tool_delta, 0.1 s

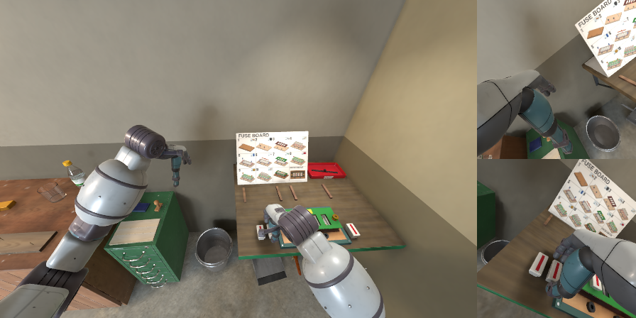R 139 640 356, 0 100 -1, -5 1 100, 64, tips 22 16 153, 33 100 155, 9 100 154. L -251 473 531, 0 100 0, -8 0 -100, 119, tips 21 13 152, 30 -130 154, 6 -130 154. Base. Camera 683, 0 61 80, 100 0 0

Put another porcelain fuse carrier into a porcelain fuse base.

R500500500500500500493t500505500i500495500m500495500 L500500500 B500500500
